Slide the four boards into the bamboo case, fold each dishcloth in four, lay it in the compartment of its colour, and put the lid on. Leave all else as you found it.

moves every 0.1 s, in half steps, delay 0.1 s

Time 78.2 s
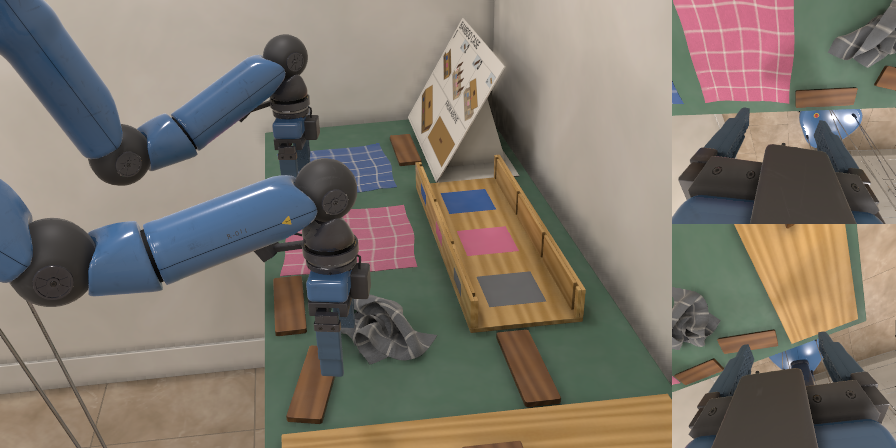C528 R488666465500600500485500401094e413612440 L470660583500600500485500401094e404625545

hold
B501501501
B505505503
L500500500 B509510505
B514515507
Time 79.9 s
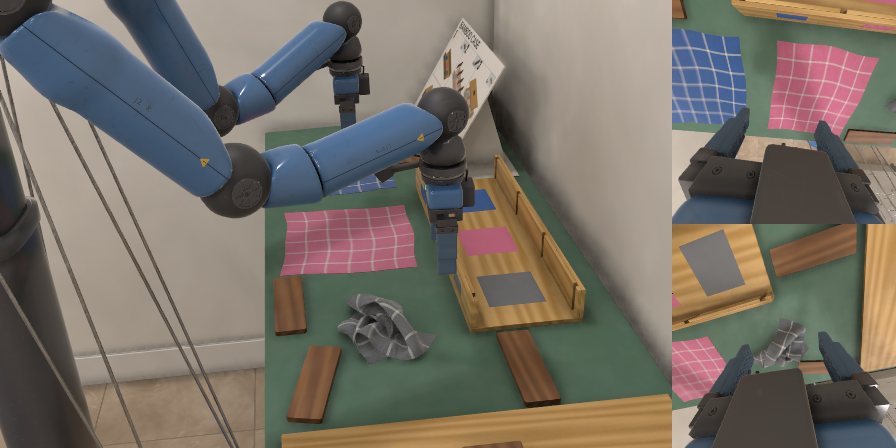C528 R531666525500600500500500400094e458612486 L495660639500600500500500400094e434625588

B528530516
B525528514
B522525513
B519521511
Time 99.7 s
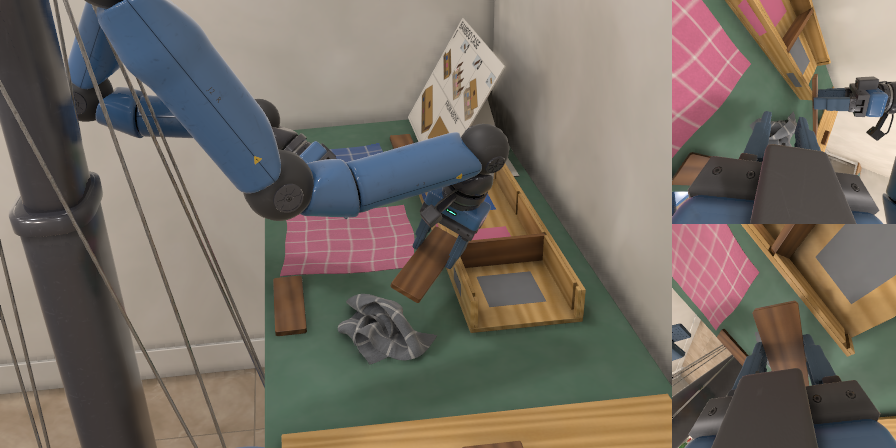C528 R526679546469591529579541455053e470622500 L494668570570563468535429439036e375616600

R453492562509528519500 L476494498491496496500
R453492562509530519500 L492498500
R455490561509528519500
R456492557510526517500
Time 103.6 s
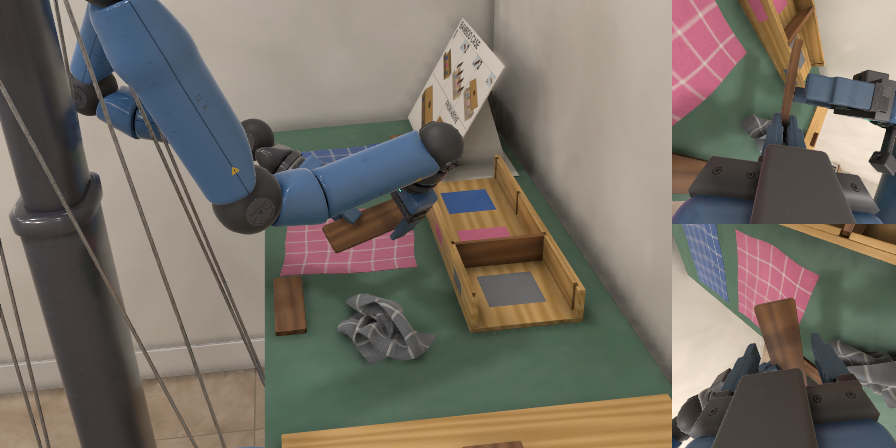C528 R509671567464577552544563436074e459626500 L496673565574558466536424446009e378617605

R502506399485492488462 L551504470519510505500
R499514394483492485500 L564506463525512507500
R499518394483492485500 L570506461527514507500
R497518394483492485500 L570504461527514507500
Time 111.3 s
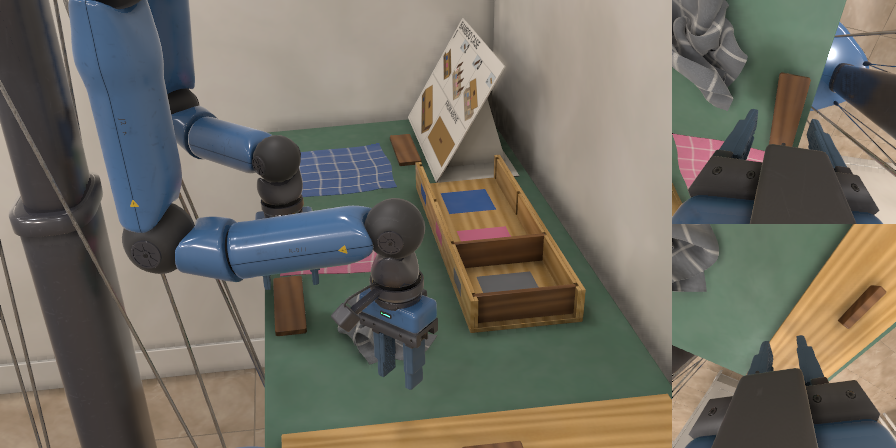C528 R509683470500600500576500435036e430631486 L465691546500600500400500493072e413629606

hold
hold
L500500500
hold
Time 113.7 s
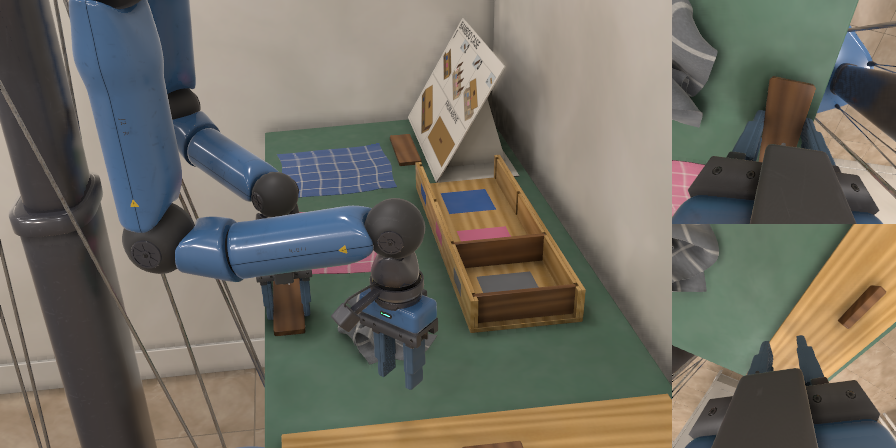C528 R509683470500600500576500435036e430631486 L464706546500600500400500492053e414630606

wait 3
R501488513504508499500 L500468500
R502476525509514498500 L502436501
R502478538515520498500 L513416499499496502500
R505486551520526495500 L525412498496490507500
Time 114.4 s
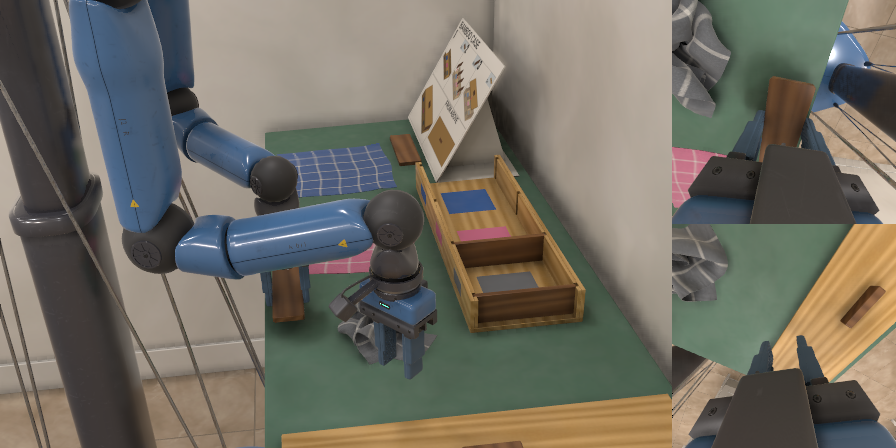C528 R509680473501600505571502429036e430631486 L464697546500600499400500491053e413629607

R507492553520528495500 L548438498493480513500
R507492553520528495500 L569468497490472516500
R509492552522528495500 L577484498489470518500
R509492552522528495500 L577488498489472518500
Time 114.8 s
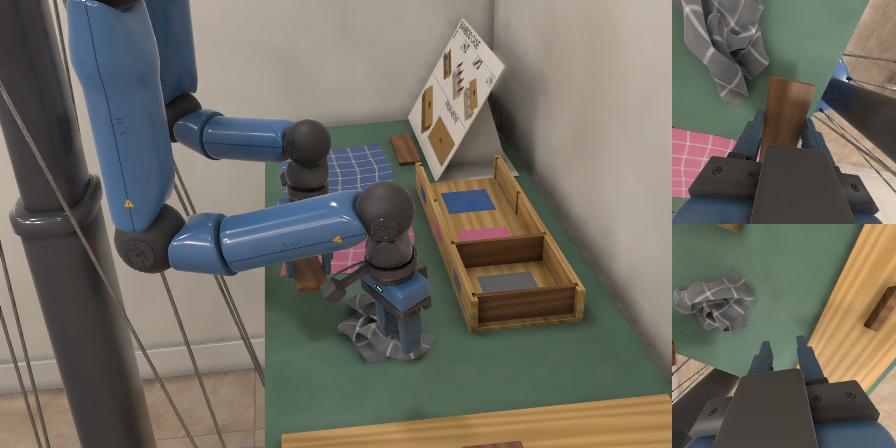C528 R510678485508598519554512417036e428631486 L476685545490599492404488475053e416631599

R507492553520528495500 L577490498489472518500
R507490553520528493500 L577488498488470515500
R507490553522528493500 L577486498488470515500
R507490552522528495500 L577486498489470518500
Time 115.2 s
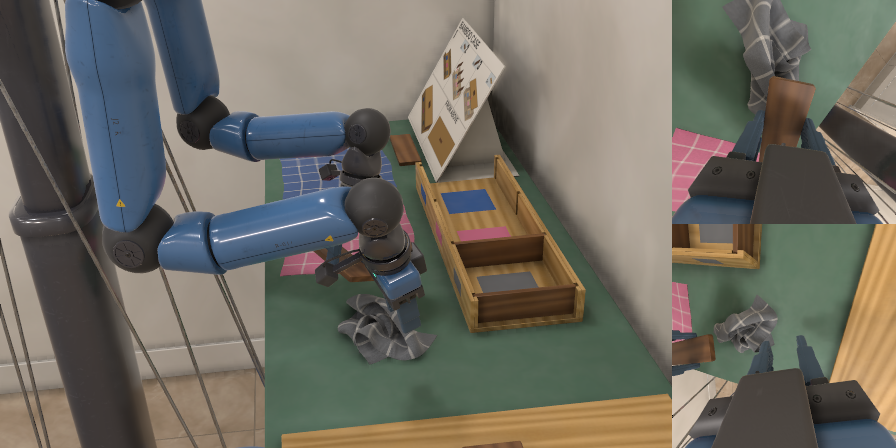C528 R512676497517593532536524410036e424631486 L493683545480596479414473456053e430631590

R507488552522528495500 L579486498489470518500
R507490552520528495500 L580488496487470517500
R510490550520528493500 L580488496487470517500
R508490550522526493500 L577486498487470517500
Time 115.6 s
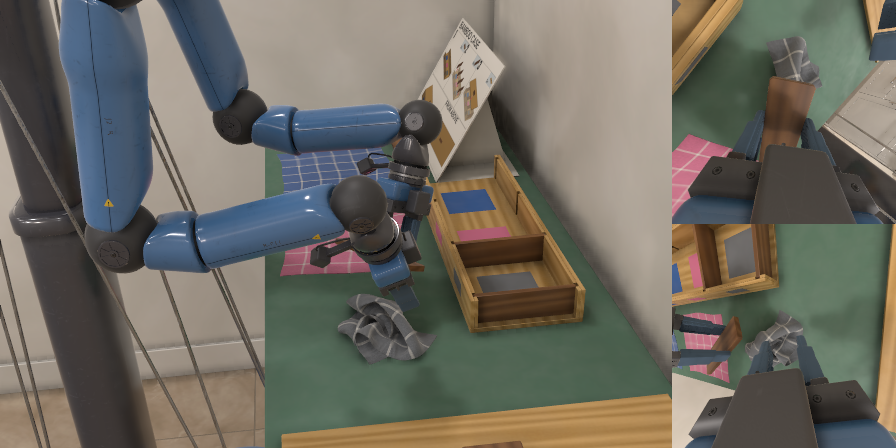C528 R514674509529587541517537409036e418630485 L511680544473590464432456442053e447628586

R508488550522526495500 L577484498490470516500
R508488550520528495500 L580486496490472516500
R510490550520528493500 L578486496488472515500
R508490550520528495500 L569488497490474514500
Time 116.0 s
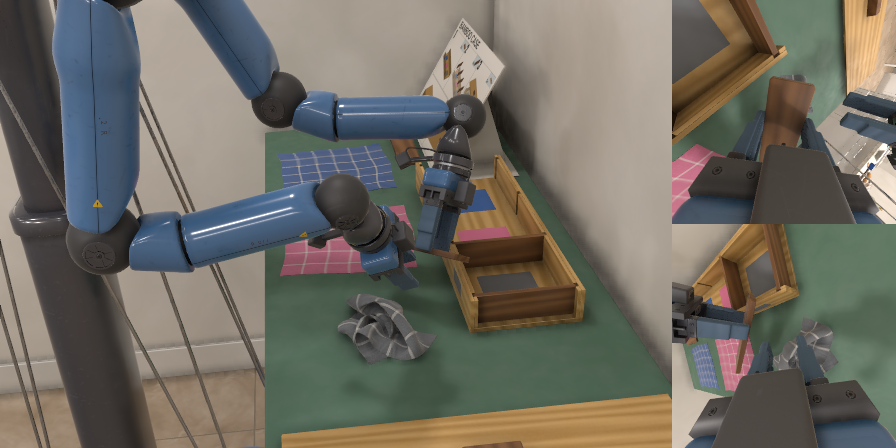C528 R516671520542578546499551414036e413629483 L529677543471582450453443433053e465621585

R508490548520528495500 L552490499493480511500
R508488548520528493500 L533492500494488507500
R506488547522528495500 L515496500497494503500
R506488547522528495500
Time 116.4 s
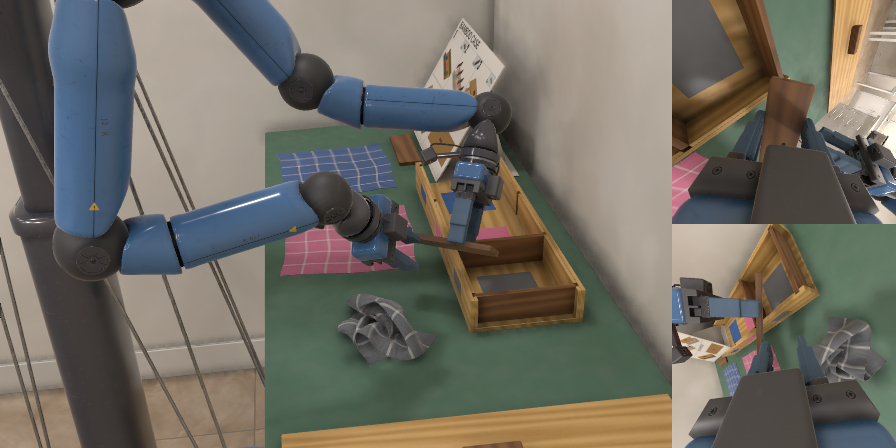C528 R518669531555569547484564425036e410628478 L539675543472577442466436431053e477614586

R507490543520528495500
R506490539518524494500 L500500500
R506492531514518495500
R503494519509510498500
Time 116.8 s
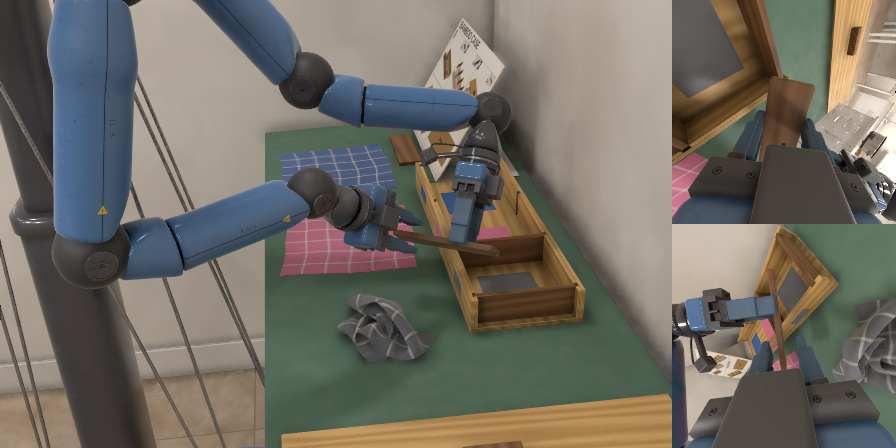C528 R519667540566560545473575439036e411628473 L539675543472577442467436431053e478614586

R501498511504504499500
R499500504502502501500
hold
hold
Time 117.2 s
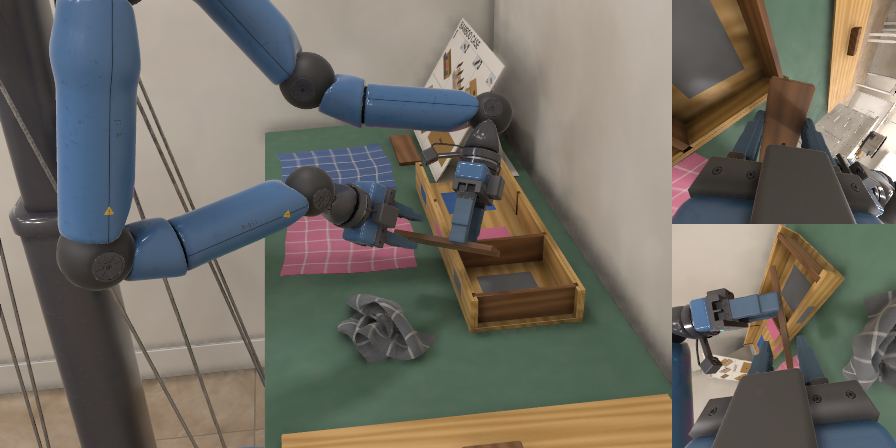C528 R520667542568559544471577442036e413628472 L539675543472577442466436431053e478613586

hold
R513510507
R523520514
R526522517501502498500
R526520517
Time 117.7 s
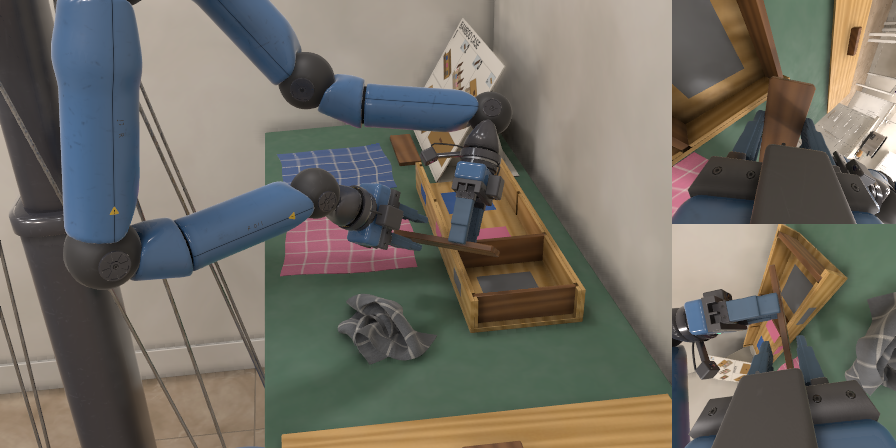C528 R522669544568559544471577442036e415629474 L539675543472577442466436431053e478614586

R521518514500500500500
R514512508
hold
R500500500
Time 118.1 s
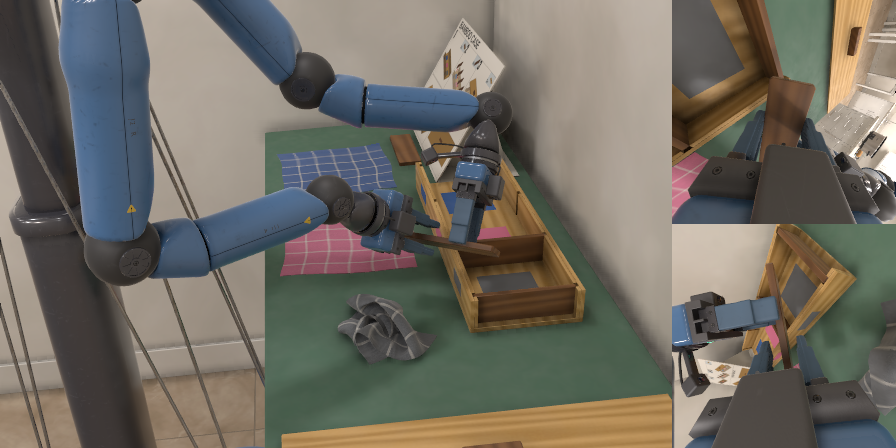C528 R527673547569558544471577443036e420630477 L539675543472577442467436431053e478614586

R498500499500500500464
hold
hold
hold
R500498500
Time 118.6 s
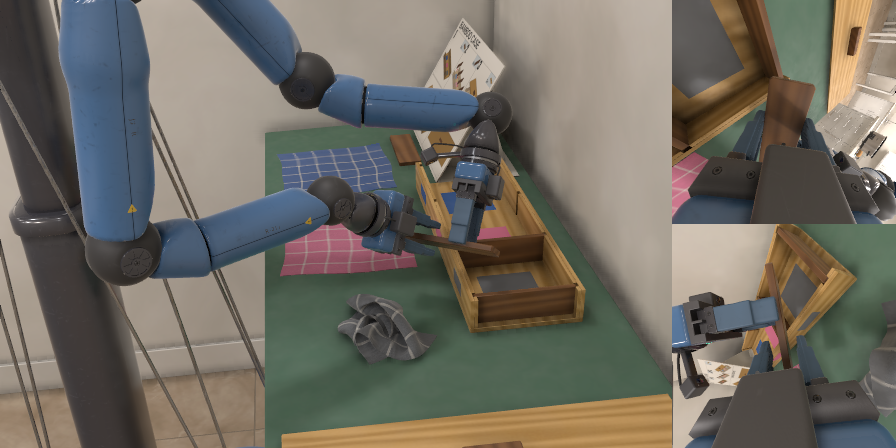C528 R527673547569558544471577443031e420630477 L539675543472577442466436431053e478613586

hold
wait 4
L500500500500500500521
hold
hold
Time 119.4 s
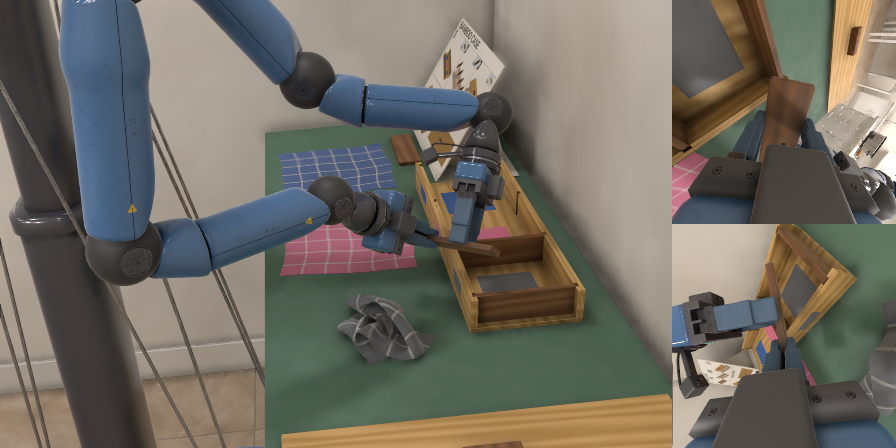C528 R527673547569558544471577443009e420630477 L539675543472577442467436431053e478613586

hold
hold
hold
hold
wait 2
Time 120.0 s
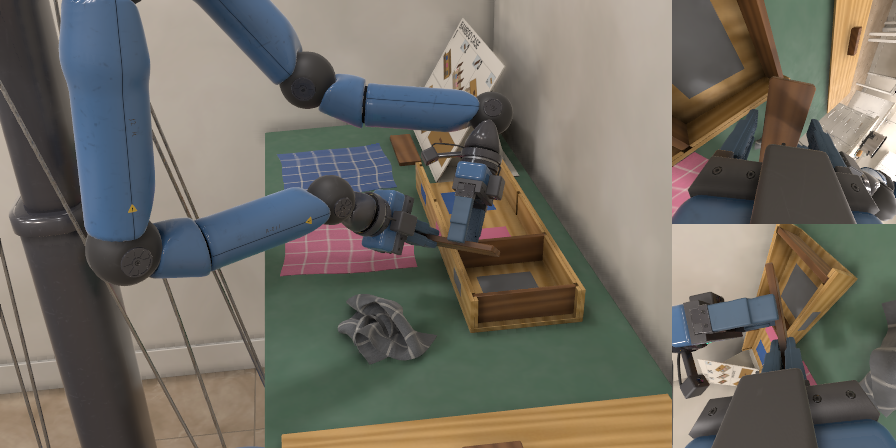C528 R527673547569558544471577443009e420630477 L539675543472577442467436431074e478613586

hold
L502488509
L509470527501502498500
R505498497494498500500 L508468548503508495489
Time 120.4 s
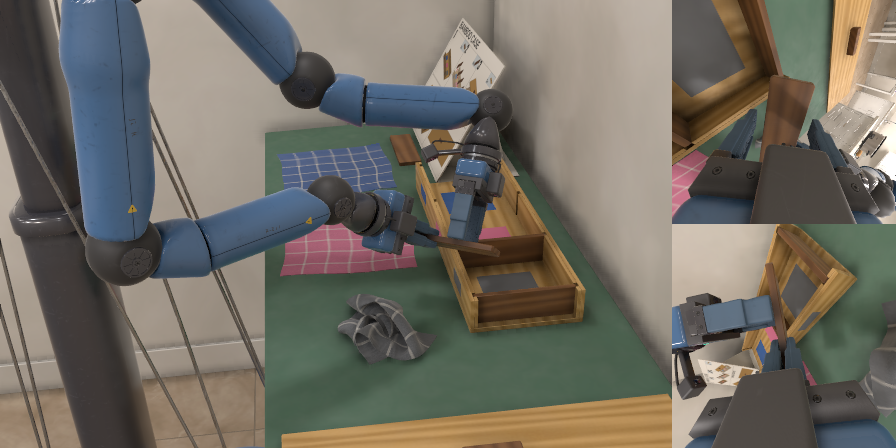C528 R527673547569558544471577443009e420630477 L540673545472577442466436431074e478613587

R515498491485492502500 L497486565507518489500
R524496486479488503500 L489504574510526484500
R529494483472484503500 L487512573512528485500
R532492480468482504500 L487514573512528485500
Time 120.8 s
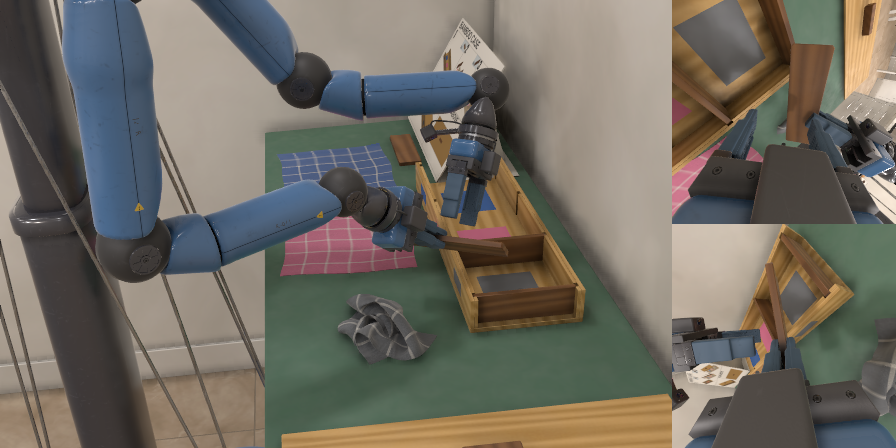C528 R531673544565564541475569432009e423630480 L539671559472583451450444434066e477615590

R533492478466484503500 L487514573513528483500
R533492478466484503500 L487512571513528483500
R533492478466482503500 L485512573512528485500
R533492478468482504500 L487512573512528485500
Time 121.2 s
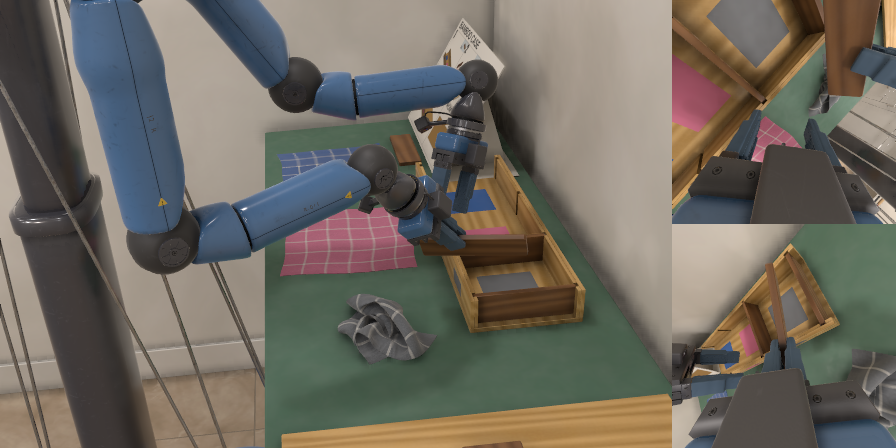C528 R539671540558576531484548414009e432631485 L536674576474590465431457442063e472618594

R533492478468484504500 L489514572511528482500
R533490478468484504500 L489514572511528482500
R533490476466484503500 L487514573512528485500
R533490476468484504500 L487512571512528485500
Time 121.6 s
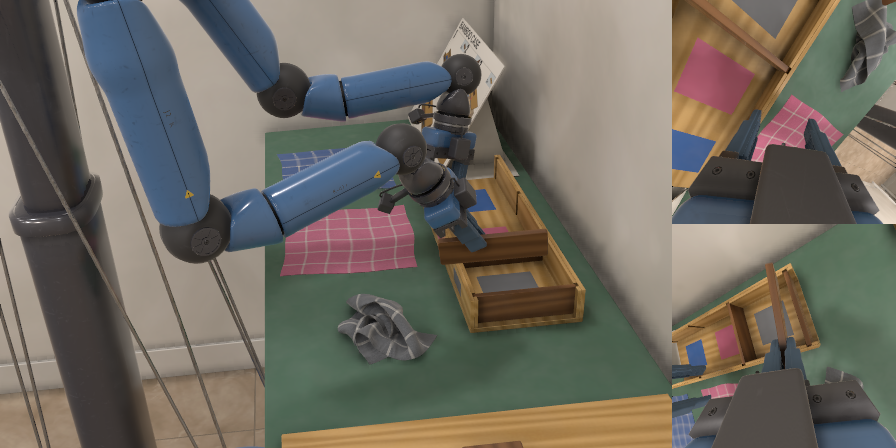C528 R546669534552584518495524403009e442630490 L534677592480595478415472456063e467621597

R532492480470484503500 L489512572513528483500
R527492482475486502500 L489512572513528483500
R518494488481490501500 L490510570513528483500
R508496492489496501500 L490510568510526484500
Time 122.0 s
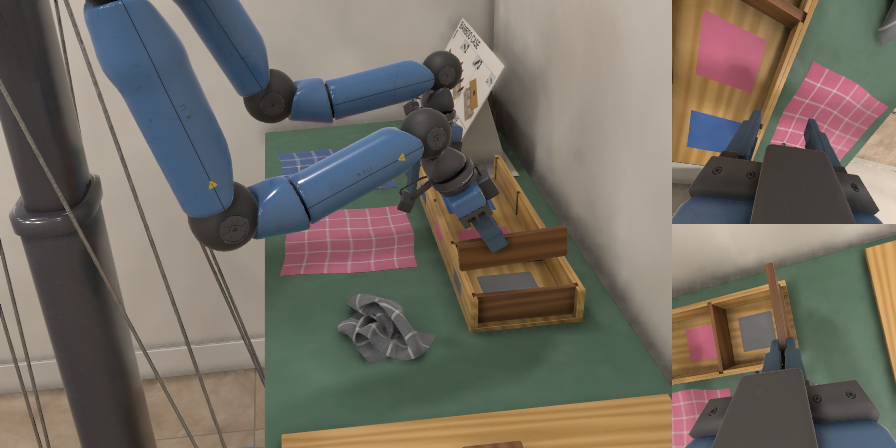C528 R553668530549587506506503400009e451629494 L531680608489599491404487474063e460624599

L490510563510524486500
L491508551509520488500
L495504536506514491500
L499502520503508495500
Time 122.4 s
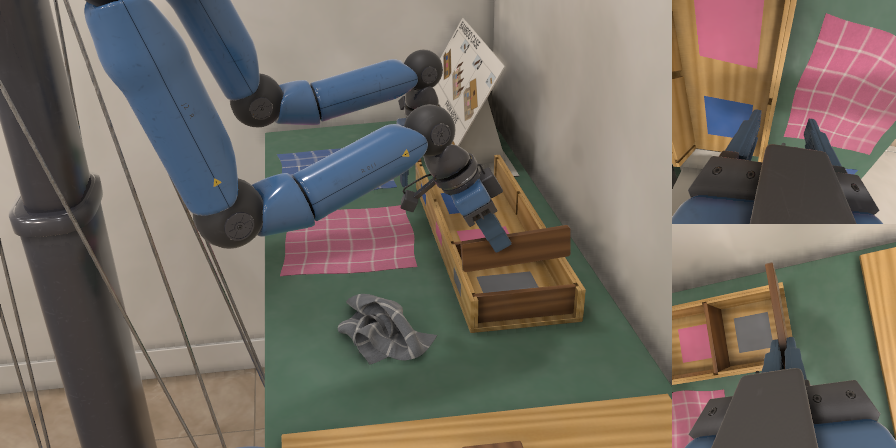C528 R553667529548588504507500400009e453628495 L529682621498600498401498490063e454626600

hold
hold
hold
hold
B500504500
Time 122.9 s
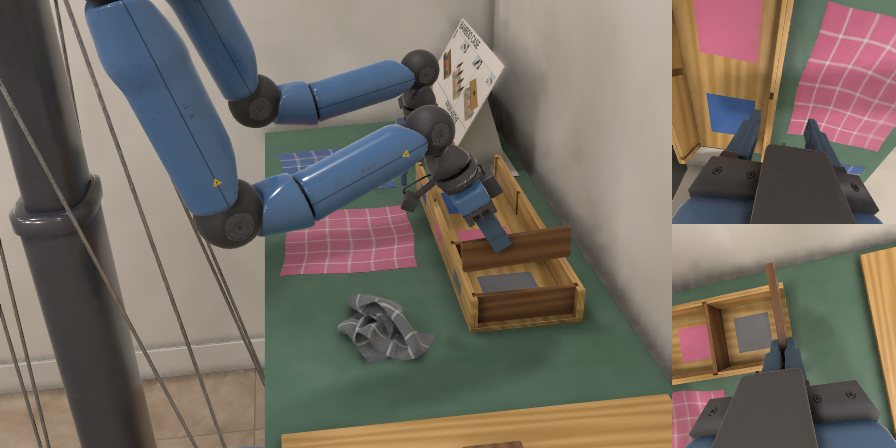C528 R553667529548588504507500400009e453628495 L529682622500600499400500492063e453626601

B501512500
L499500504 B501521500
L498502508500500500500 B502530500
B502537500
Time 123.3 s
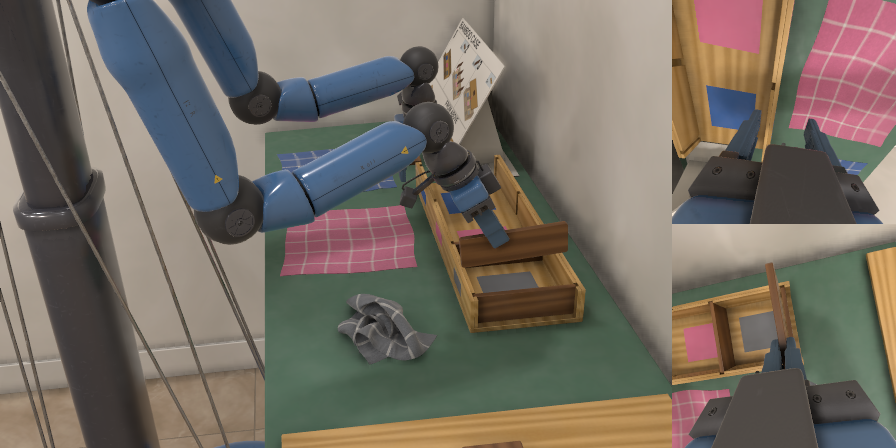C528 R553668535548588504507501400009e453628499 L529682628500600500400500492063e453626606

B503543500
B503548500
B503553500
B503555500
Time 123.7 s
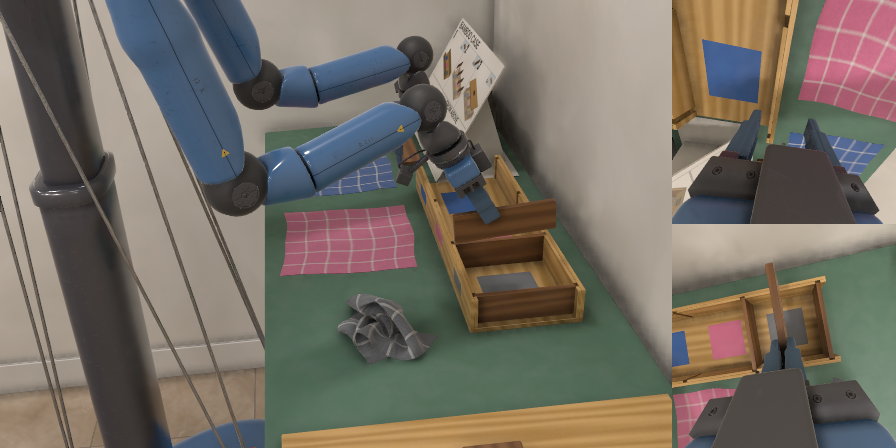C528 R553667556548588504507500400009e453628518 L529682649500600500400500492063e452626624

B504557500
B504558500
B503558500
B503557500
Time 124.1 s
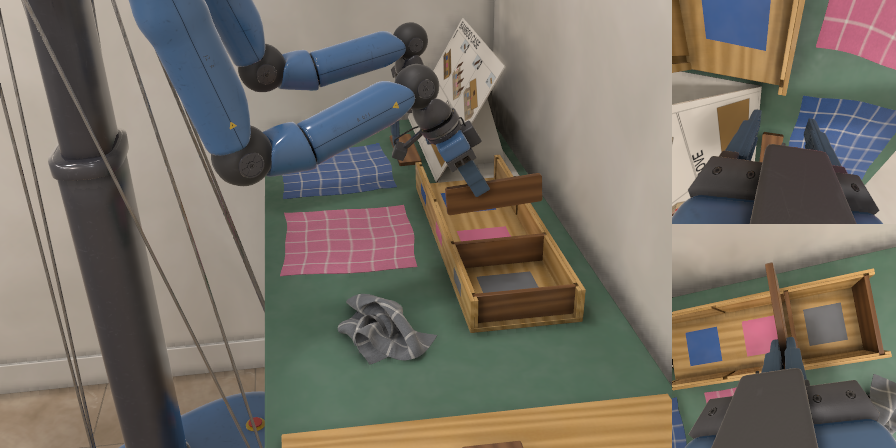C528 R553667582548588504507500400009e453628544 L529682675500600500400500492063e452626650

B503553500
B503549500
B503544500
L501498496 B503538500
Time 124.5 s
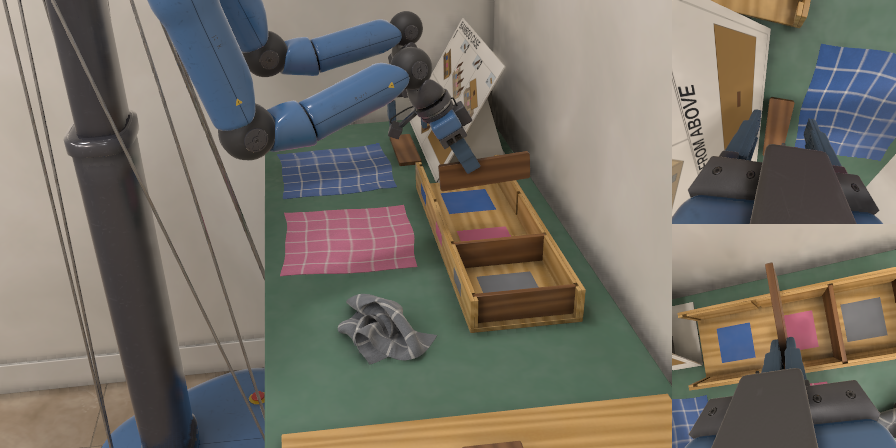C528 R552667606548588503507500400009e452628568 L528683699500600500400500492063e452626674

R501500496500498500500 B502531500
B501523500
B501515500
hold
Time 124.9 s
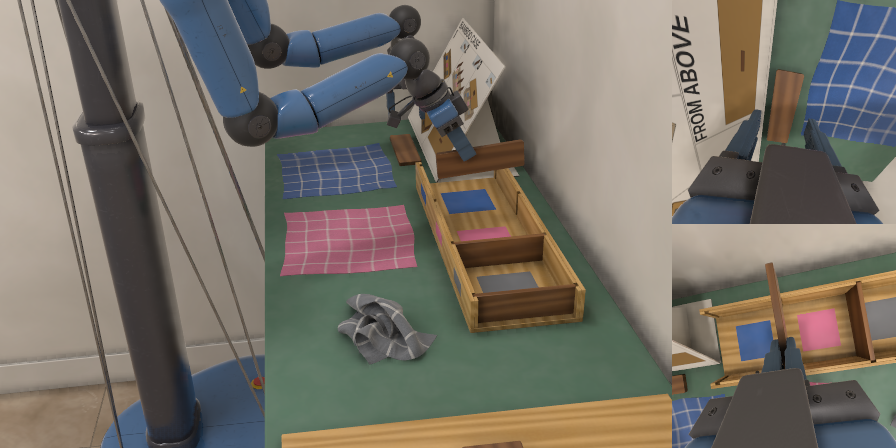C528 R553668619548588503508500400009e452628583 L528683712500600499400500492063e452626689

hold
hold
hold
hold
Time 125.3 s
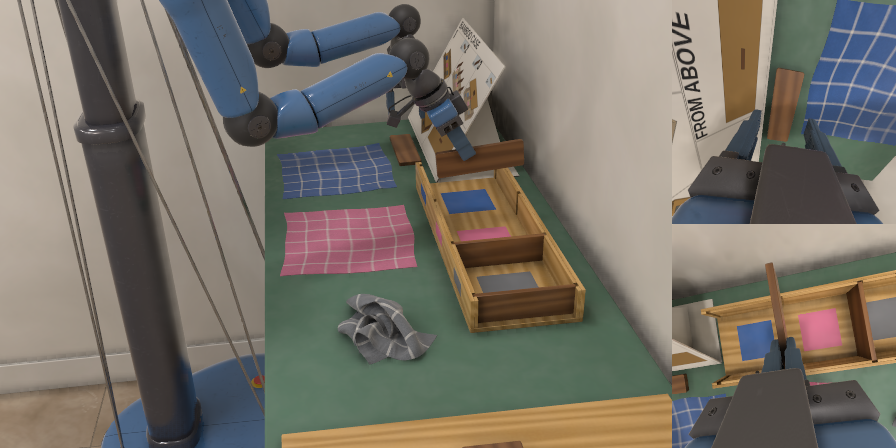C528 R553668618548588504508500400009e452628584 L528682711500600500400500492063e452626690

hold
hold
hold
hold
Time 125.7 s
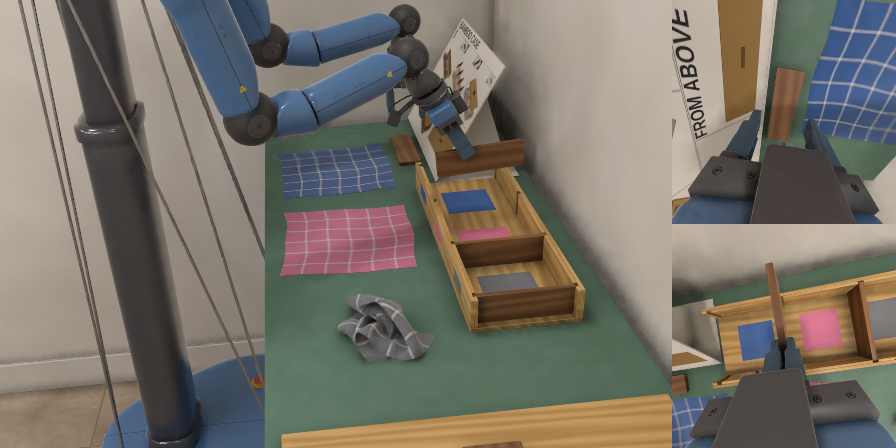C528 R553667619548588504508500400009e452628584 L528683712500600500400500492063e452626690

hold
hold
hold
hold
